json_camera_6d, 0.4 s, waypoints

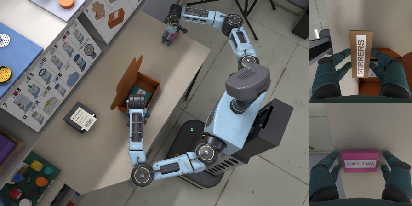R 100 -406 1715, -5 33 94, -53 79 -31, 104, tips 18 -60 131, 19 60 131, -19 60 131, -19 -60 131. L -85 69 1431, -5 34 94, -88 -46 12, 40, tips 18 29 131, 19 -28 131, -19 -28 131, -19 28 131. Base. Camera 1491, 5 -33 -94
{"right": {"position": [0.100, -0.406, 1.715], "rotation": [0.850, 0.509, -0.138, -0.525, 0.794, -0.307], "gripper": 0.104, "thumb": [0.018, -0.060, 0.131], "index": [0.019, 0.060, 0.131], "middle": [-0.019, 0.060, 0.131], "ring": [-0.019, -0.060, 0.131]}, "left": {"position": [-0.085, 0.069, 1.431], "rotation": [-0.474, 0.821, -0.319, -0.879, -0.461, 0.121], "gripper": 0.040, "thumb": [0.018, 0.029, 0.131], "index": [0.019, -0.028, 0.131], "middle": [-0.019, -0.028, 0.131], "ring": [-0.019, 0.028, 0.131]}, "base": [0.000, 0.000, 0.000]}

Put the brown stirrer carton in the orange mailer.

{"right": {"position": [0.100, -0.406, 1.715], "rotation": [0.850, 0.509, -0.138, -0.525, 0.794, -0.307], "gripper": 0.104, "thumb": [0.018, -0.060, 0.131], "index": [0.019, 0.060, 0.131], "middle": [-0.019, 0.061, 0.131], "ring": [-0.019, -0.061, 0.131]}, "left": {"position": [-0.074, -0.034, 1.469], "rotation": [-0.451, 0.835, -0.315, -0.891, -0.440, 0.110], "gripper": 0.025, "thumb": [0.018, 0.023, 0.130], "index": [0.019, -0.018, 0.129], "middle": [-0.019, -0.019, 0.129], "ring": [-0.019, 0.019, 0.129]}, "base": [0.000, 0.000, 0.000]}
